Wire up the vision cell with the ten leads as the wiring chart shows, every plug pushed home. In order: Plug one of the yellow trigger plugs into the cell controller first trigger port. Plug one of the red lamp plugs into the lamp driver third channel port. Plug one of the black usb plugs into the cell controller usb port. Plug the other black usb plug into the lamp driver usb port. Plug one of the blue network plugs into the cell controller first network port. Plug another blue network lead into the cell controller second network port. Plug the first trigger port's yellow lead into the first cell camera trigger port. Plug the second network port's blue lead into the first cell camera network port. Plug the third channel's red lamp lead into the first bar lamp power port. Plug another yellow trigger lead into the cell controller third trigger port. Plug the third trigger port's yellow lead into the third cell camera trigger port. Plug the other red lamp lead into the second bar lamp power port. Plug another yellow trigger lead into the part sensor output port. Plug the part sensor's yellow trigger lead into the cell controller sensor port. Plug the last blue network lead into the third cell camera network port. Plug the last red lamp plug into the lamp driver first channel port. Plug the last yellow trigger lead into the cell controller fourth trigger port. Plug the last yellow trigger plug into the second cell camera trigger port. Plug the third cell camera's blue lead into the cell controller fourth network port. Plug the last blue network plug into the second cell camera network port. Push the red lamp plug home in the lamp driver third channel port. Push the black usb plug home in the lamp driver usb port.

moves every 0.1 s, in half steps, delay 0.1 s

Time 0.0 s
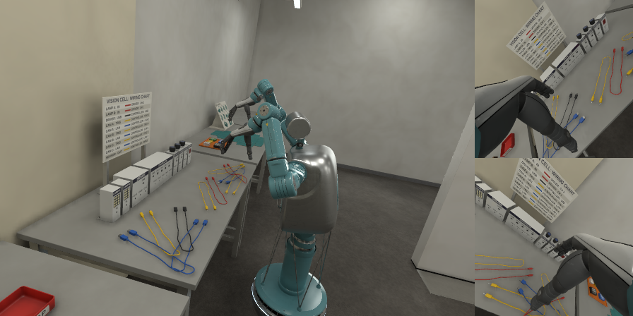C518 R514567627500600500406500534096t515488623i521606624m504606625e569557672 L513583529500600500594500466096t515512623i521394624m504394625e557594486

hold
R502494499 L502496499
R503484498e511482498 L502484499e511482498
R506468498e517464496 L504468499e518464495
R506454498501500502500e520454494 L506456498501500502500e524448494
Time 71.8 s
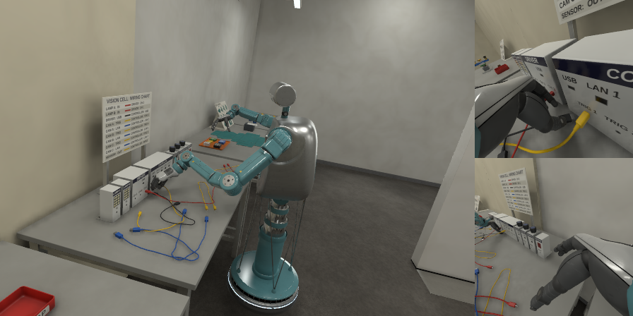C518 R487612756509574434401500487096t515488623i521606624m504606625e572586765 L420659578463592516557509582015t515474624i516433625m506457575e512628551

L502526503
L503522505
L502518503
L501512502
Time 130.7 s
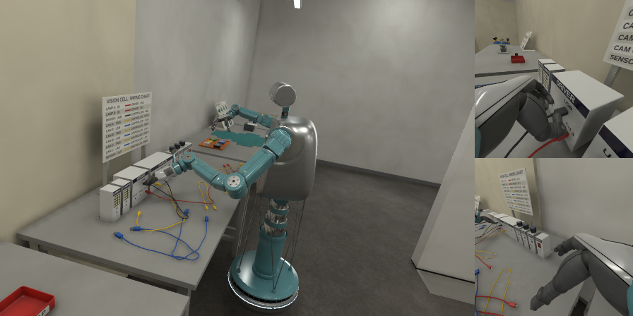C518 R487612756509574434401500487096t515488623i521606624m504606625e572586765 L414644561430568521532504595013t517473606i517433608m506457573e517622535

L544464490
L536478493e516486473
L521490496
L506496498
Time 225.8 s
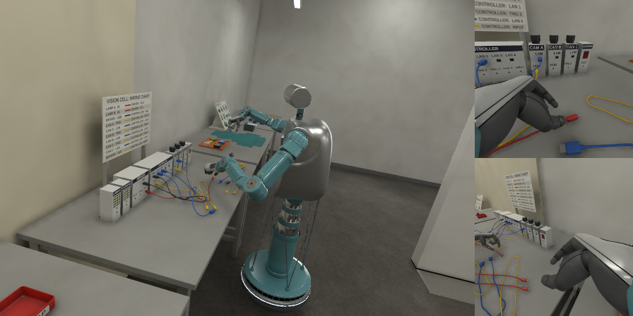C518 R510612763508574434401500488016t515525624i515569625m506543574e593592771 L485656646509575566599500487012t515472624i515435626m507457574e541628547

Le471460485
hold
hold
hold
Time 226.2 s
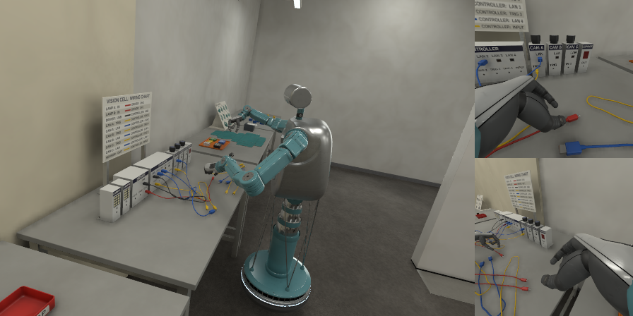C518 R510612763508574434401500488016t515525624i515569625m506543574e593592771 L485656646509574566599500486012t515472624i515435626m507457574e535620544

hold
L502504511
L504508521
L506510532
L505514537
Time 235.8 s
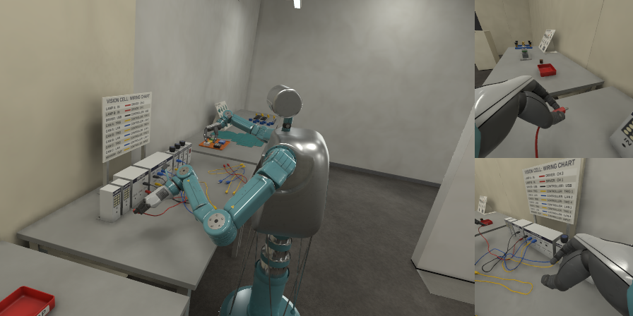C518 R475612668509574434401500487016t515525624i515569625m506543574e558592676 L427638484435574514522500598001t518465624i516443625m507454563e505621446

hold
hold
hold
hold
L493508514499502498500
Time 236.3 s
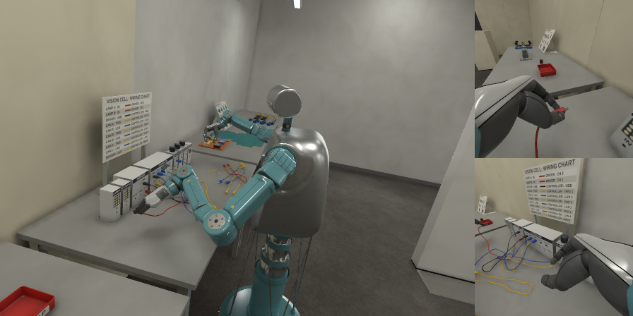C518 R475612668509574434401500487016t515525624i515569625m506543574e558592676 L427638484435574514522500598001t517465624i516443625m507454563e505621446

L482516531
L473522546501504497500
L467528555499506496500
L461536564499506496500
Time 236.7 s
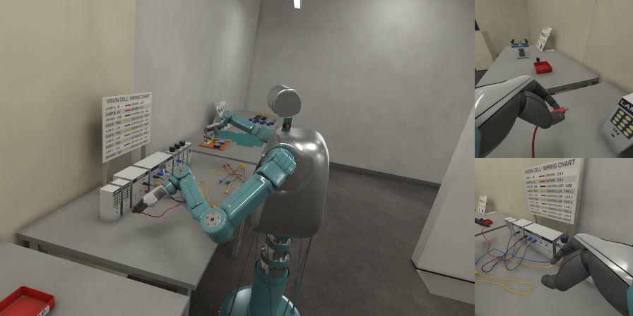C518 R475612668509574434401500487016t515525624i515569625m506543574e558592676 L423642492437576516524500597001t517465624i516443625m507454563e502623451

L454540568499506496500t500484494i503515494
L451542563499508496500t500480492i503519492e471502562
L452542551499508496500t501477490i504522490e475496553
L457540533t502474488i504525488
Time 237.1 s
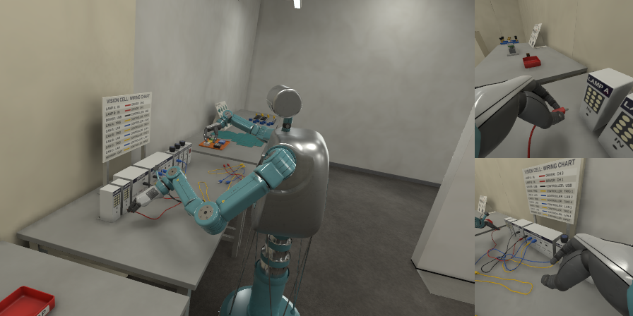C518 R475612668509574434401500487016t515525624i515569625m506543574e558592676 L413651505440578518529500596000t516464624i516443625m507454563e496625465

L464534519t503471486i506528485
L473526510500502500500t503469484i506531483
L482518505
L491510501t503472487i506529485
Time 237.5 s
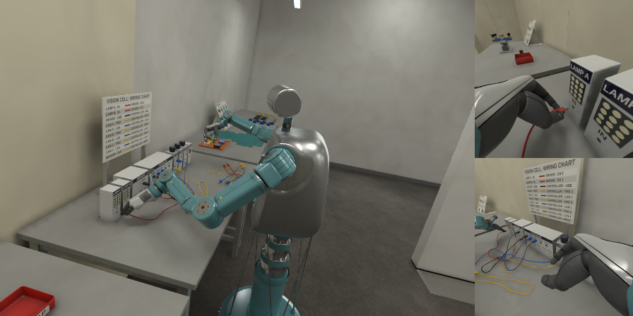C518 R475612668509574434401500487016t515525624i515569625m506543574e558592676 L406657509442579519530500595000t516463623i516443625m507454563e493624473

Lt502479491i504523490m500500499
Lt500486495i502516494m500500498
Lt500488496i502515495m500500499
Li503515494
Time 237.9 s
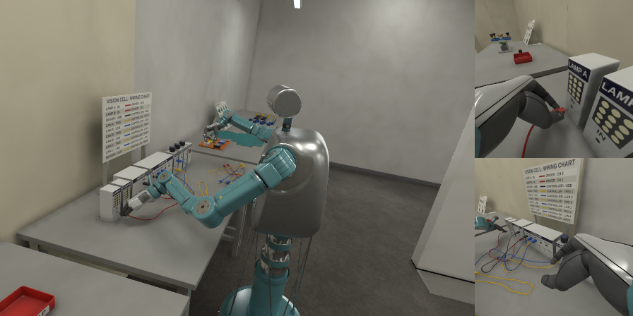C518 R475612668509574434401500487016t515525624i515569625m506543574e558592676 L405658509441579519531500595000t516464624i516442625m507454562e493624474

Lt501487495
hold
hold
hold
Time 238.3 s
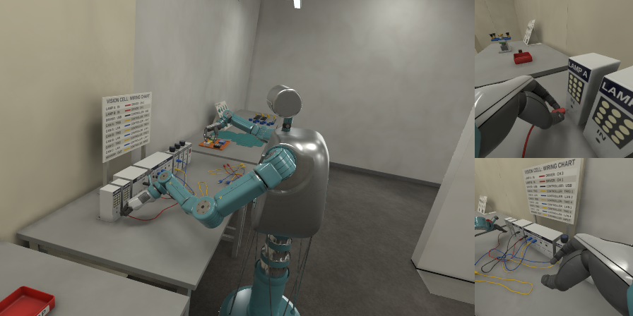C518 R475612668509574434401500487016t515525624i515569625m506543574e558592676 L405658509441579519531500595001t516465624i517444625m507454562e493624474

L498500501501492502500
L499500503499486503500
L498498504499484503500
L496498505501484504500
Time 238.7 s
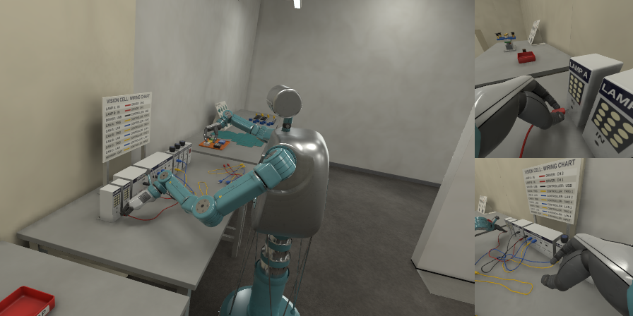C518 R475612668509574434401500487016t515525624i515569625m506543574e558592676 L405658509439578515524500597001t516465624i517444625m507454562e493624476

L494500502
L492500503
L491500501500498500500
L492500503
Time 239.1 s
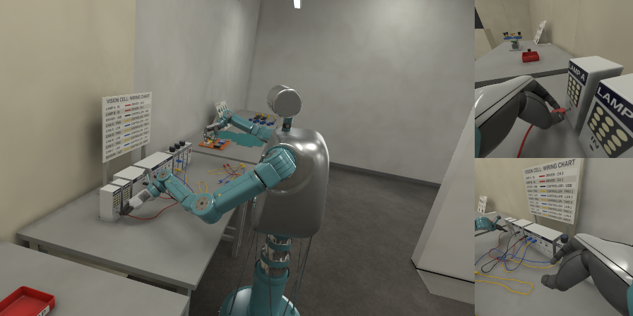C518 R475612668509574434401500487016t515525624i515569625m506543574e558592676 L404658510437577512519500598001t516465624i517444625m507454562e492624480

L492500503
L492500503t502485495i501513495m500500501
hold
Lt503482493i503517493
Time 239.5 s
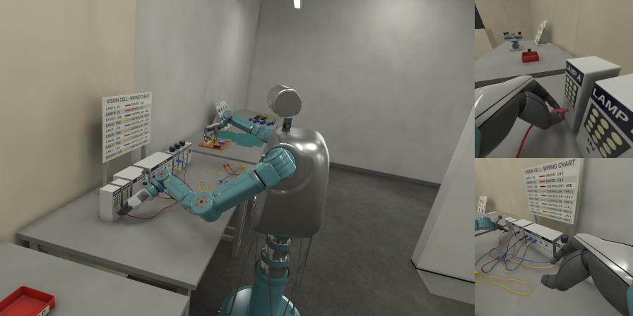C518 R475612668509574434401500487016t515525624i515569625m506543574e558592676 L402658510437577511518500598001t516465624i516443625m507454562e491623482

Lt504479492i504520491
Lt504476490i505523489
Lt504473488i504527487
Lt504468485i506530484
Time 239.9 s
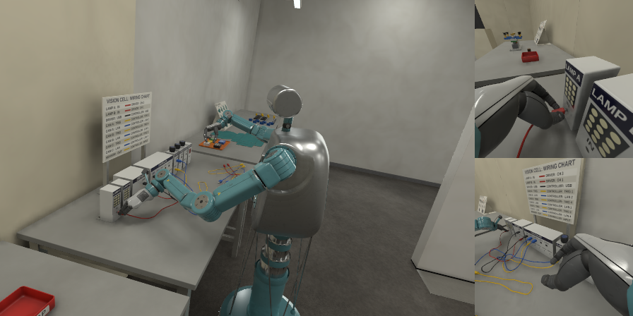C518 R475612668509574434401500487016t515525624i515569625m506543574e558592676 L402658510437577511518500598000t516464623i516444625m507454563e491623482

L496500501t505468484i507530483
L491500504
L489500505
L486500504
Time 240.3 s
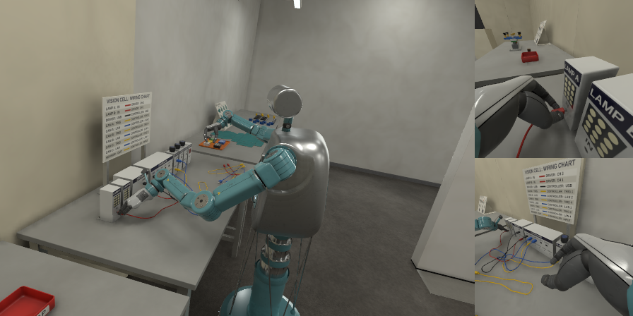C518 R475612668509574434401500487016t515525624i515569625m506543574e558592676 L402658511437577511518500598000t516463623i516443625m507454563e491623482

L484500505
L483502507
L484502505
L489500505
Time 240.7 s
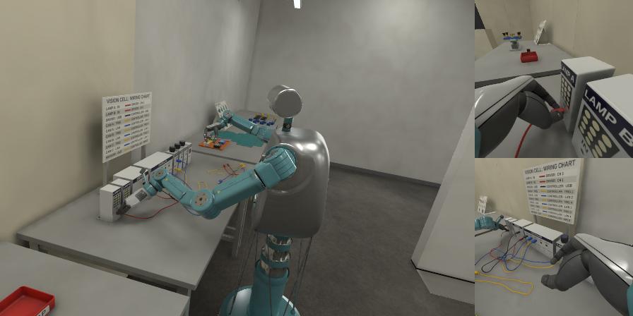C518 R475612668509574434401500487016t515525624i515569625m506543574e558592676 L400658511438577511517500598000t515463623i516443625m507454563e490622484

hold
hold
L496500501
L502500499t505477490i505525488
L502500499t501492497i501509497
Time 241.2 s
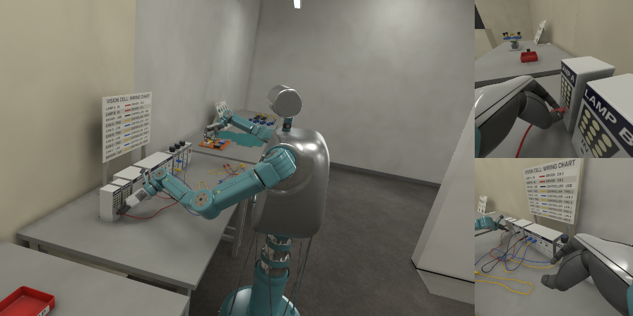C518 R475612668509574434401500487016t515525624i515569625m506543574e558592676 L401658511438577511518500598000t515463623i516443625m507454563e490622484

Lt499500500i500499500
Lt499501500i500499500
Lt500501500i500498500
Lt500502500i500498500
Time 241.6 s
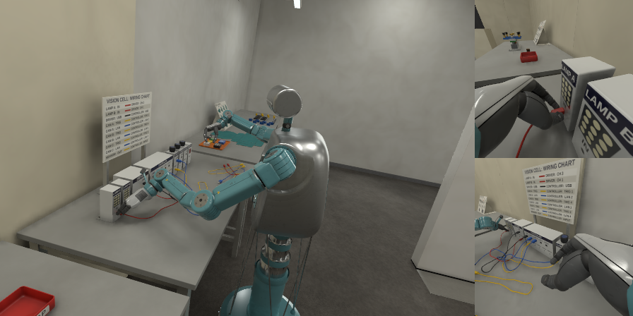C518 R475612668509574434401500487016t515525624i515569625m506543574e558592676 L401658511437577511518500598003t515465624i516440625m507454563e490623483

Lt500506500i500495500m500501502
Lt500507500i499494500m500502506
Li499496500m500501504
Lt500503501m499501507
R501502497t500503500i500498500 L502500499
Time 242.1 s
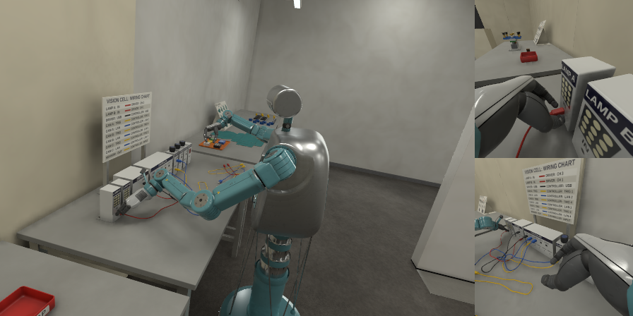C518 R475612668509574434401500487016t515525624i515569625m506543574e558592676 L401658511437577511518500598011t515471624i515435625m507456567e490623483

R502508482t500504499 L506492498m499500505
R504514462t501511498i502490498m500500498 L514482496m500500503
R505522439t500501500i500499500m500501500 L522470493500504500500e502498467
R507530423500498500500t501506499i501493499m500500499 L526464488500508500500m500500502
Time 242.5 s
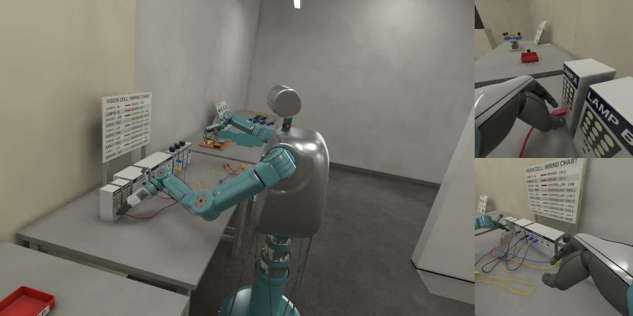C518 R475613664509574434401500487010t515529624i516566625m506543574e560593676 L402656511437577511518500598012t515473624i515434625m506457572e491623482

R508536411t500495501i499503501m500500502 L523464485500518500500
R509538405m500500501 L520468482500530500500
R511538400t499495501 L519470478500536500500
R511540397498498501500 L518470476500538500500
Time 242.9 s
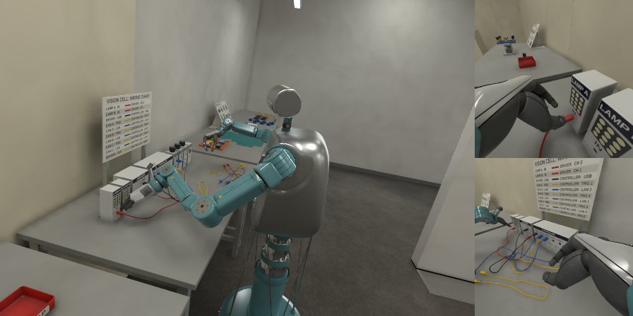C518 R477620648509575434401501486007t516531624i516563625m506543574e567595677 L407649508438577517527500596012t515472625i515434625m506457574e493623470

R510540398 L518472476500538500500
R508540399 L517472475501536502500e524474420
R511540400500498500500 L516472473503538501500
R511540400e482522490 L517474472502538499500
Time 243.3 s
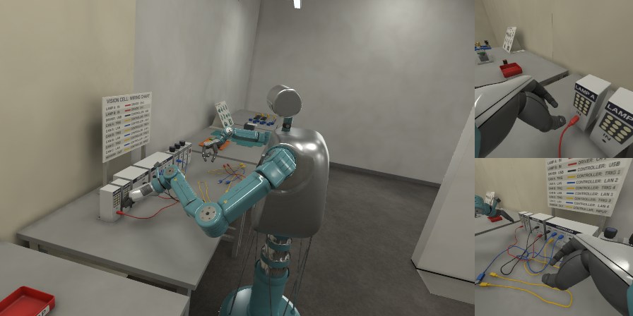C518 R479629624510574434401500486012t515527624i516566625m506543574e569598676 L411642503446577535555501583012t515472625i515434625m506457574e498620453

R510538398 L516474470500538500500
R508538399498498501500 L514474470500538500500
R511540400 L514474470502538499500
R511542400500498500500 L515474471503538501500
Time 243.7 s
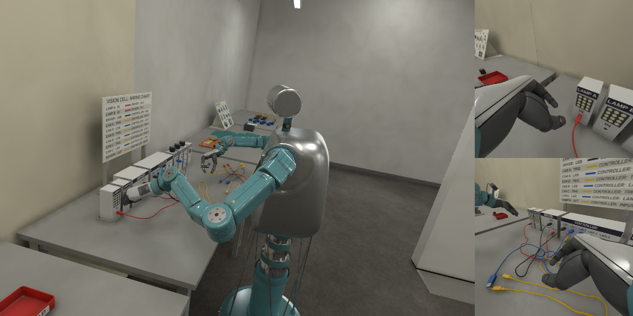C518 R481638602511574434401500484012t515527624i516566625m506543574e564605673 L415637498458577549576500565012t515472625i515434625m506457574e504612438

R509544401 L515474471503538501500
R508546406 L515476471500538500500
R509546422 L512474471500536500500
R508546442500498500500 L512474471502536499500
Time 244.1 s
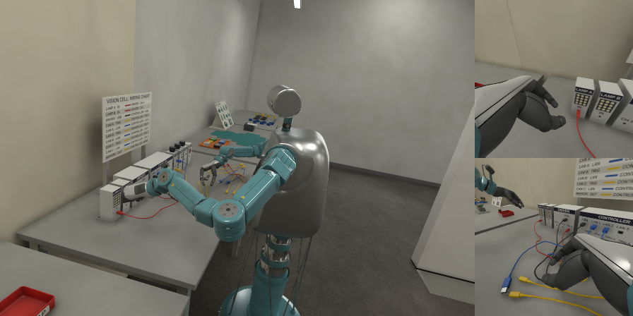C518 R484647581512574434401500483012t515527624i516566625m506543574e557616665 L419632492473576559591500541012t515472625i515434625m506457574e511601427

R505542463 L515474471502538499500
R503532479 L515474471502538499500
R502518492 L513474472502538499500
L513474472501538502500
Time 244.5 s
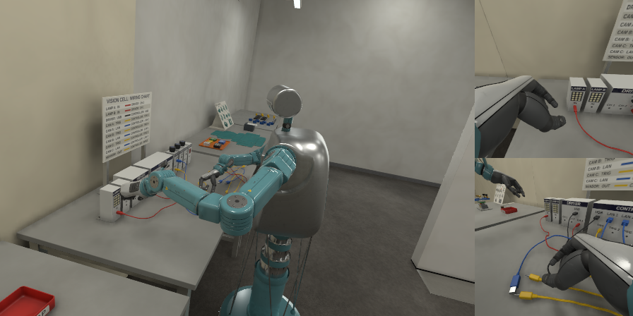C518 R485655572512574434402500482012t515527624i516566625m506543574e555624659 L423626486491576565599499515012t515472625i515434625m506457574e515592422

L514474474501538502500
L514476474502538499500
L513474477502540499500
L513474477502540499500
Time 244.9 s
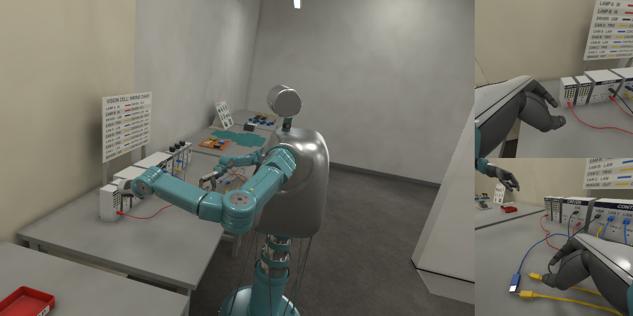C518 R485656572512574434402500482012t515527624i516566625m506543574e555624659 L426620480508575566599500488012t515472625i515434625m506457574e514591422

L514474474500538500500
L515476476500536500500
L513478480500532500500
L511482483502528499500
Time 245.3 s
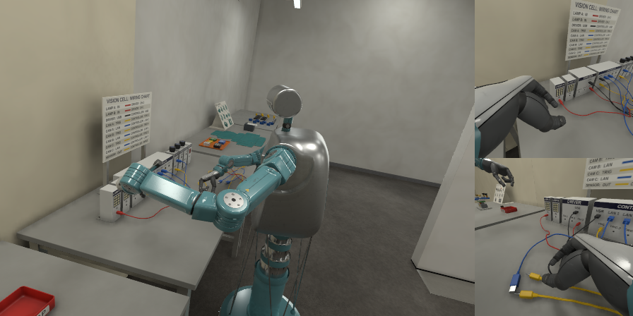C518 R485656572512574434402500482012t515527624i516566625m506543574e556624659 L430615475526575561592500461012t515472625i515434625m506457574e509593425

L507488488502520499500
L504492492499514498500
hold
hold
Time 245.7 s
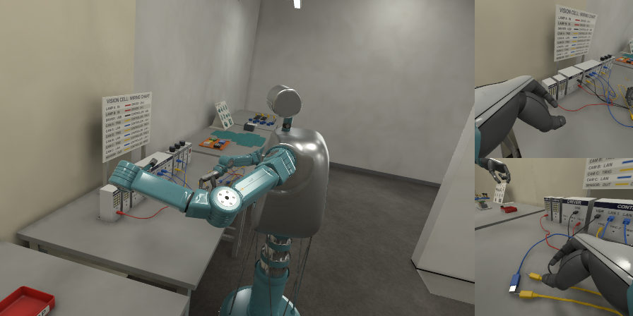C518 R485656572512574434402500482012t515527624i516566625m506543574e556624659 L432612472536574557585500447012t515472625i515434625m506457574e504593429

L500500500500500500500
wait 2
R502504489t500501500
R505506478
R507510467500498500500
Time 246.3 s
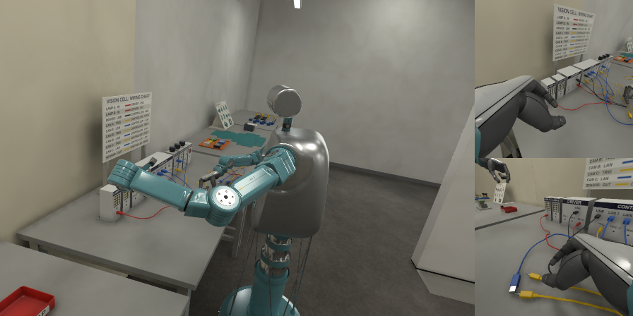C518 R485656571512574434402500482012t515527624i516566625m506543574e555625658 L432612472536574556584500446012t515472625i515434625m506457574e503593429

R507516464
R506524470500498500500
R503530476
R503532486
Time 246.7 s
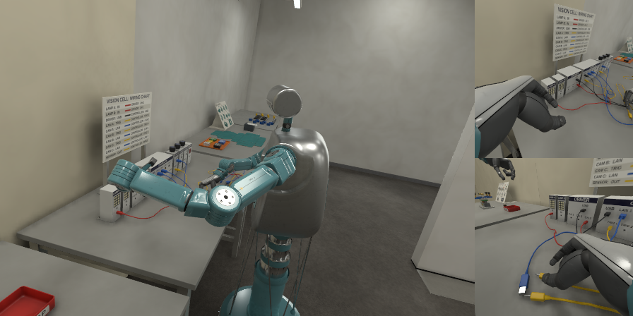C518 R486660564513574434402500481011t515528624i516566625m506543574e554629654 L432612472536574556584500446012t515472625i515434625m506457574e503593429

R503528493
R501522497
R499514498
R500508500
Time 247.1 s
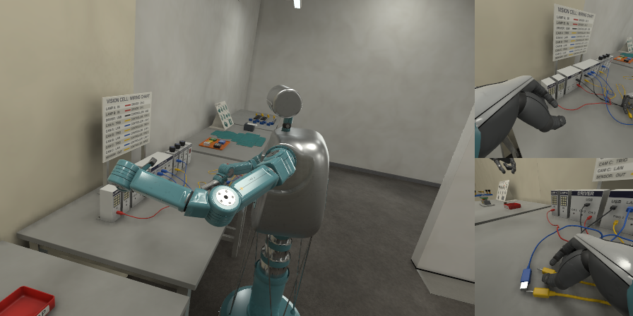C518 R487666562513574434402500480011t515528625i516566625m506543574e555631651 L432612472536574556584500446012t515472625i515434625m506457574e503593429

hold
hold
Rt499503500i499498500
Rt499505500i500496500
Ri500495500
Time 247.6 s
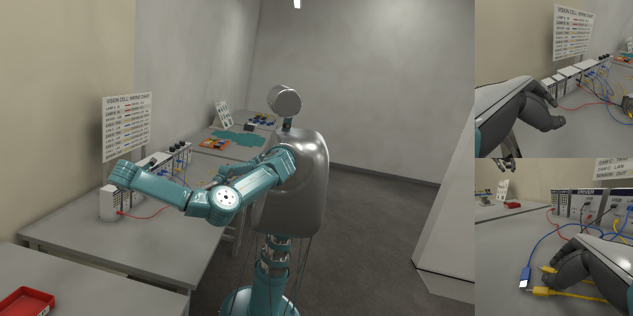C518 R487666562513574434402500481010t516529625i515565625m506543574e555631651 L432612472536574556584500446012t515472625i515434625m506457574e503593429

Rt499504500i500495500
Rt500512496i502488496m500500499
Rt501524491i504478491m500500497
Rt503531486i506471486
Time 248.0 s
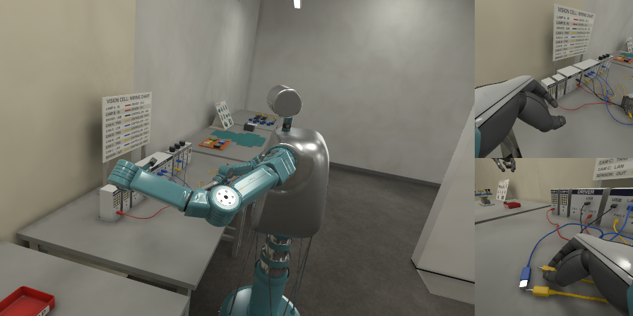C518 R487667562513574434402500481000t516535624i516558625m506543574e555631651 L432612472536574556584500446012t515472625i515434625m506457574e503593429

Rt502525489i504477489m500500497
Rt501517494i502484494m500500497
Rt500514495i502487495m500500497
R500498500m500500497
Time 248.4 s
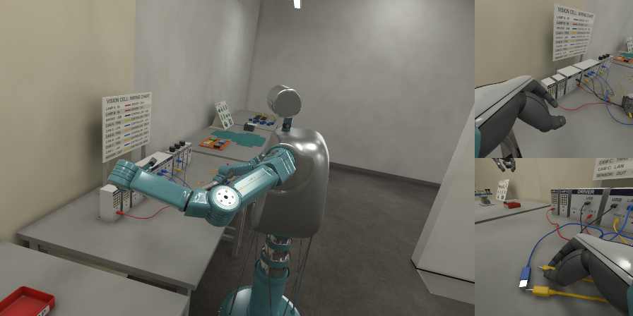C518 R487667562513574434402500481000t516537624i516558625m506544570e555632651 L432612472536574556584500446012t515472625i515434625m506457574e503593429

R502494499t501515495m500500497
R500488500
R500480500t501515495m500500497
R500470500
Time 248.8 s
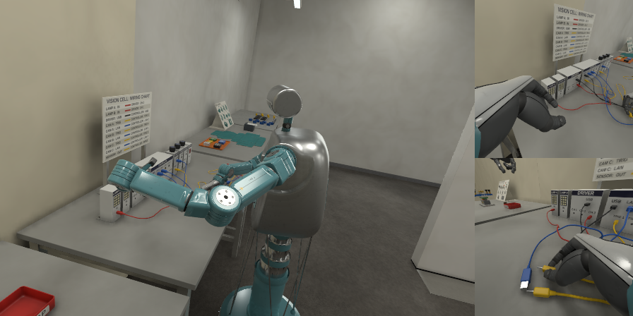C518 R487665562513574434402500481000t516536624i516558625m506544567e555631651 L432612472536574556584500446012t515472625i515434625m506457574e503593429

R500460500i502486495m500500497
R500456500
R500464500
R500474500m500501499
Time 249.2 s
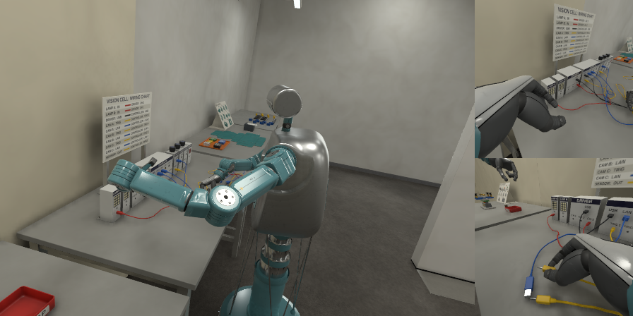C518 R487657562513574434402500481000t516537624i516558625m506544564e554630652 L432612472536574556584500446012t515472625i515434625m506457574e503593429

R500484500
hold
hold
hold
R497496509501506497500e497492507
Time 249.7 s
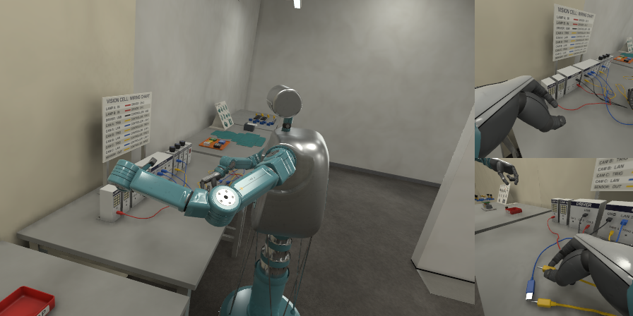C518 R487654562513574434402500481000t516537624i516558625m506545563e553629653 L432612472536574556584500446012t515472625i515434625m506457574e503593429

R493490519501512494500
R489486527502518492500
R488484532502524489500
R485480539503530486500
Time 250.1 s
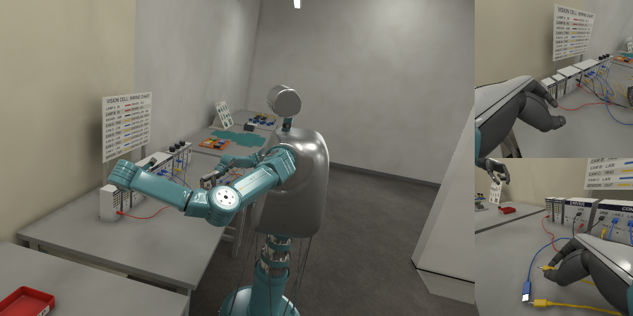C518 R486652565511574434401504488000t516537624i516558625m506545563e553628654 L432612472536574556584500446012t515472625i515434625m506457574e503593429

R484476544502532484500
R482476545499534484500
R482476545499534484500
R482476545499532484500
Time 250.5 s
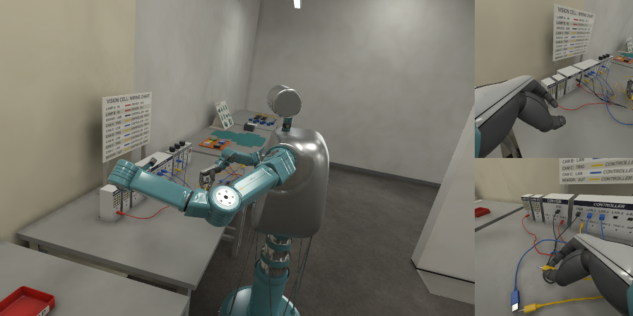C518 R482647574503574433402515512000t516537624i516558625m506545563e554627656 L432612472536574556584500446012t515472625i515434625m506457574e503593429

R482476545497532485500
R479478545496534486500
R479480545496534486500
R476482544495534484500
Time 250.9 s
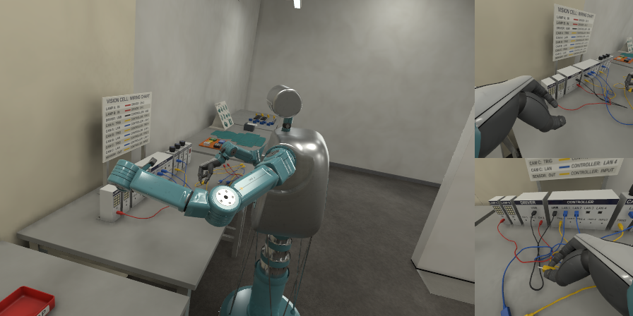C518 R477642584495572431410526535000t516537624i516558625m506545563e553625657 L432612472536574556584500446012t515472625i515434625m506457574e503593429

R474484544495534484500
R471486543493532486500
R468488543492532488500
R467490541492534488500
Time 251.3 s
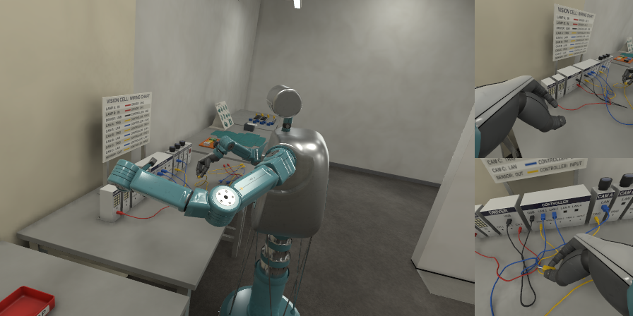C518 R472639593485570430425538554000t516537624i516558625m506545563e550624657 L432612472536574556584500446012t515472625i515434625m506457574e503593429

R466494539491534487500
R463494539490534488500
R463496539489534490500t501516494i503483494
R463498539489534490500t502520492i504480492
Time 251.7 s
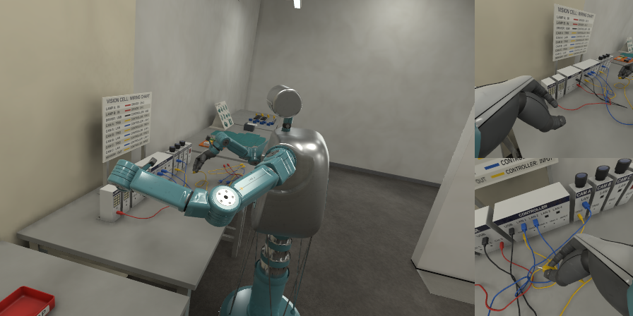C518 R464637602474567430444548567000t516537624i516558625m506545563e546623655 L432612472536574556584500446012t515472625i515434625m506457574e503593429

R464498536487534492500t502523490i504477489e480494492
R461500535487534492500t503527488i504474487
R460504534487534492500t504529486i502471485
R459508532487534494500t506532484i503469483
